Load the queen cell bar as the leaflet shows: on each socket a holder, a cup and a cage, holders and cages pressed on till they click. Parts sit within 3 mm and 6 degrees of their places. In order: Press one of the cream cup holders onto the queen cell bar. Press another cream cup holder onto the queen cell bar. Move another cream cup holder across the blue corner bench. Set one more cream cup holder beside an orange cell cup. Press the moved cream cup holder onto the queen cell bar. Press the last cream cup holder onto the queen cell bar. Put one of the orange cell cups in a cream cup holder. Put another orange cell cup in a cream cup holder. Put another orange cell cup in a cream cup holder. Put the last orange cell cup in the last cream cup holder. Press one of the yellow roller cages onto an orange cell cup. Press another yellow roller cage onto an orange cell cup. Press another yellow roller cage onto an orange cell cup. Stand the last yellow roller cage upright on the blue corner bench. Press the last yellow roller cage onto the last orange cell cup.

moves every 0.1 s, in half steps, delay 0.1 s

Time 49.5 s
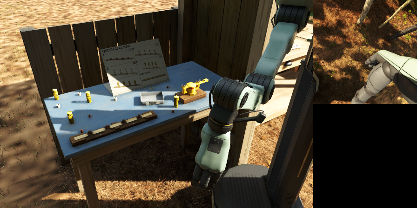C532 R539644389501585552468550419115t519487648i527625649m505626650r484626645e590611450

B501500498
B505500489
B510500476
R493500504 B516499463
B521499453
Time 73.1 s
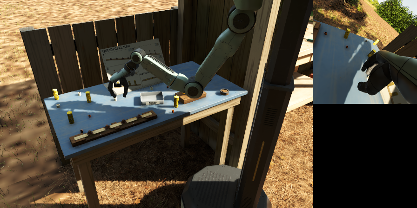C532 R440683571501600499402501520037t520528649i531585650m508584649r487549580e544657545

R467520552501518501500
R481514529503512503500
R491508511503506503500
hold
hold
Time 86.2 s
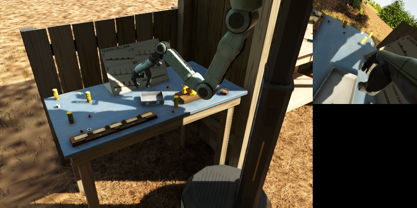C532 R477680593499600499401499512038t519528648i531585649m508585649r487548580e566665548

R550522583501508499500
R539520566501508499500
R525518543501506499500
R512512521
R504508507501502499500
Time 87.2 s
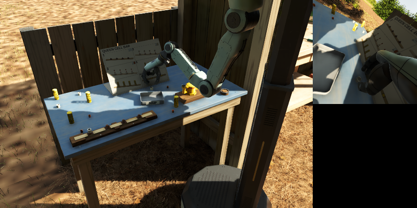C532 R489687613500600500402500520038t519528648i531585649m508585649r487548580e570665553

R501528499m500496500
R501532499i500497500
R500528500i500497500
R500520500t500501500i499501501
R500512500t500506499i499499500m500497499r500500498
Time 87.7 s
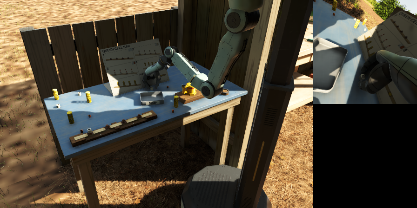C532 R489694613500600500402500520029t520533648i531581649m508580649r487548580e572666551

Rt500500501i500499500m500499500r500501500
Rt500502500r500501500
Rt500505499i500497500m500498500r500500498
Rt500502500i500499501m500498501r500499501
Rt500503500i500496500m500496500
Rt500501501i500496500m500496501r500500502
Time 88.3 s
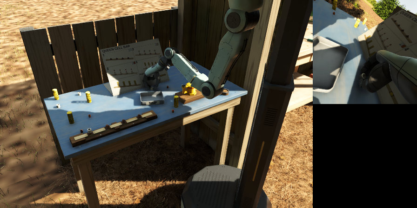C532 R489695613500600500402500520021t520538648i531579650m508577649r487549578e572666550

Rt500503500i500494500m500495500
Rt500504500m500495500
Rt500504500i500495500m500495500
Rt500501500i500494500m500495500
Rt500502499i500498499m500499499
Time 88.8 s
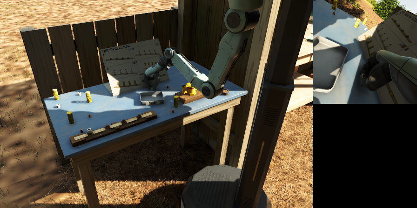C532 R489695613500600500402500520012t520541649i531573650m508571650r487548580e572666550

Rt500507497i499497498m500498498r500500498
Rt501513496i499497498m500497498r500500496
Rt501513496i499495498m500495498
Rt501509498i499495499m500496499r500500496
Rm500496498r500500497
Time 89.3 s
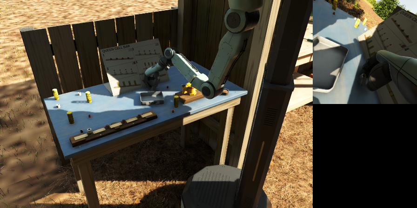C532 R489695613500600500402500520009t520543648i531572650m508570650r487548577e572666550

Rr500500497
Rr500500497
hold
R499496496r500501497
R492480483
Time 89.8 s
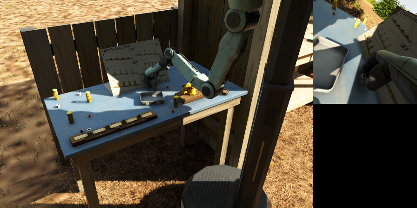C532 R489695613500600500402500520009t520542648i531572650m508570649r487549572e572666550

R484462466500498500500r500501497
R471452444500494500500
R462450426500492500500t501509497r500501498
R459454417500492500500t501511497i499494498r500502499
R458458413499492501500
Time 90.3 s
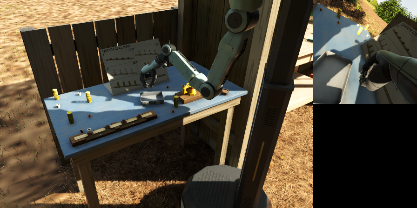C532 R483685601500600500401500516009t520542648i531572650m508570649r487550568e570666548

R458460413499492501500
R458460413499490499500
R455464413499490499500
R453468412499492501500
R455474410499492501500
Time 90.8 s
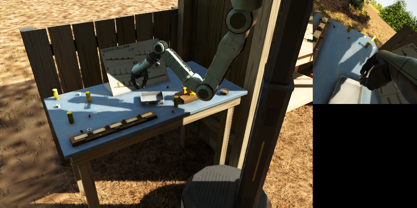C532 R471674577500600501400500508009t520543648i531572650m508570649r487552568e563665544

R456476409499490501500
R455480407499490501500
R453488406499492501500
R452494407500492500500
R452498407499492499500
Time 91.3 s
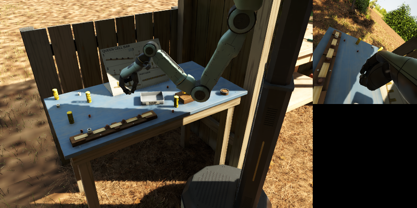C532 R457668549500600501400500500009t520543648i531572650m508570649r487552568e553662537

R453502406497492500500
R455506407499490501500
R455510407500490503500
R455514407500492503500
R455516407499492501500
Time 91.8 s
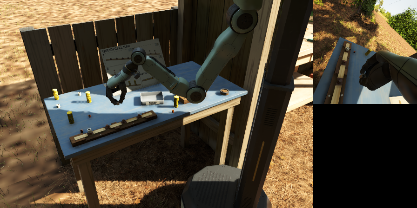C532 R444670523501600501400501491009t520543648i531572650m508570649r487552568e545659528

R456518412499492501500
R464518432499492501500
R478516454499494501500
R489512477
R494508491499498501500
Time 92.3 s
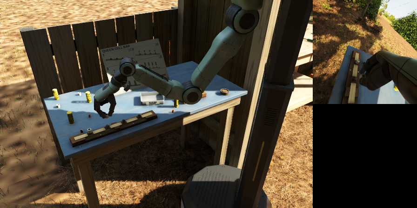C532 R435674504501600501401501485009t520543648i531572650m508570649r487552568e539656523

hold
R499502501
hold
hold
hold
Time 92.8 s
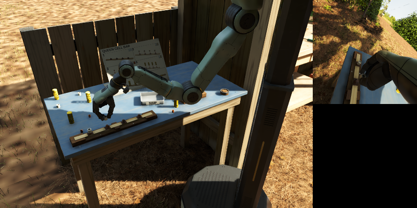C532 R434675503500600500401500484009t520543648i531572650m508570649r487552568e539656522

R503524503
R503544503
R503542503
R501528501
R501520501
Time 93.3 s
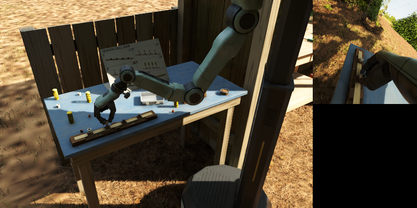C532 R434683504501600500401501484009t520543648i531572650m508570649r487552568e542657523

R500514500500500503500
R500508500
hold
hold
R500508500t502518493i498489496m499493497
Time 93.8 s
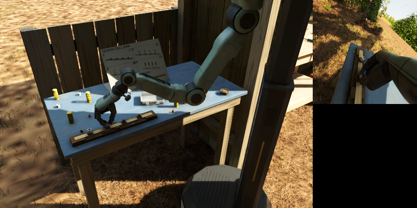C532 R434685504499600500401499484009t520543648i531572650m508570649r487552568e544658523

R500514500t503528488i497484494m499488495
R501518499t503529488
R501520499t503528488i496483494m499487495
R500522500i496483493
R500522500
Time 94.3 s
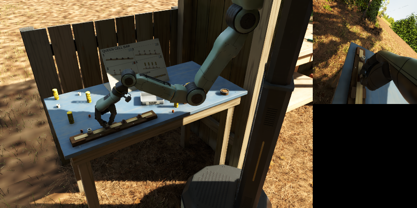C532 R434687504498600500401498484006t520544648i531572650m507568649r487552568e544658523

R500518500
hold
hold
R500508500500500497500t502515495i499491497m500495498
R500502500t500501500i500499500m500499500
R500502500t500499500i500501500m500501500
